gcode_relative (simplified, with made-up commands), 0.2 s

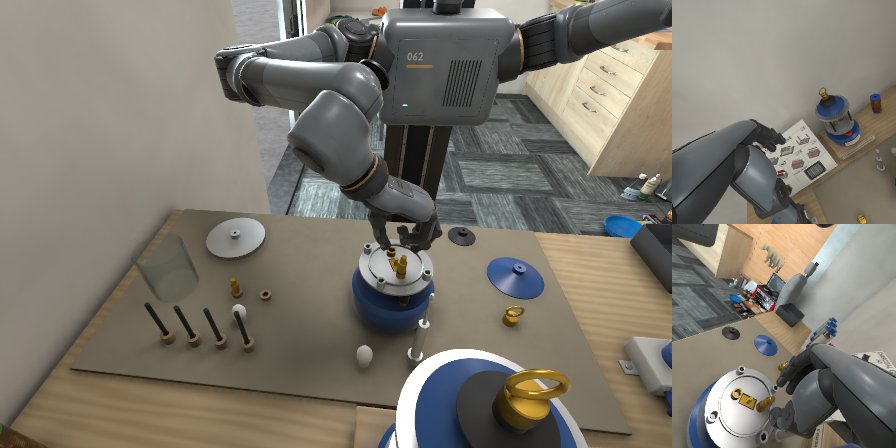R 575 -112 198, -1 3 -100, -14 99 3, 28, tips 16 24 123, 26 69 125, 6 69 125, -13 41 66. L 610 120 500, -1 0 -100, -100 0 1, 96, tips 17 13 122, 29 -106 123, 6 -107 125, -18 -107 121. Base. Camera 952 -176 562, -75 -7 -66, -8 100 -2

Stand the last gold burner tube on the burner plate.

T1 G91 G1 X-2.0 Y-40.9 Z-4.7 A0.0 B-0.1 C-1.3 S31.5
